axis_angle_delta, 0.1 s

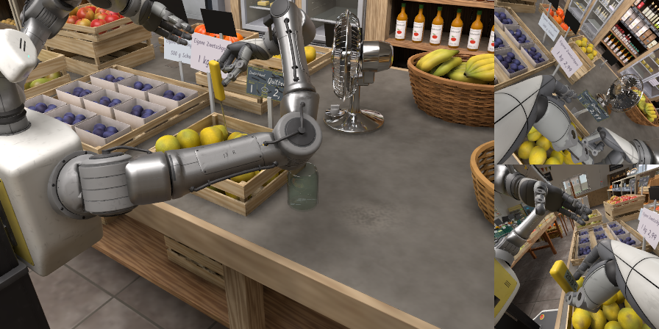R 556 -120 329, -75 21 -62, 26 97 2, 15, tips 15 28 134, 16 70 135, 7 49 68, -11 46 60. L 565 -13 443, 47 -75 -46, -62 -65 43, 104, tips 9 10 133, 25 -112 135, 6 -113 135, -11 -113 131. Camera -335 -930 792, 66 55 -52, 61 -79 -6

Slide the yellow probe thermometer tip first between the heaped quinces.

right position: 0.1 0.0 -0.5; rotation: 0.18 0.42 -0.89 1.7; gripper: 0.0; thumb: 0.1 0.8 -0.2; index: 0.1 -0.8 -0.2; middle: 0.0 0.0 0.1; ring: 0.0 0.0 0.0
left position: 0.0 0.0 0.0; rotation: -0.18 -0.95 -0.26 0.1
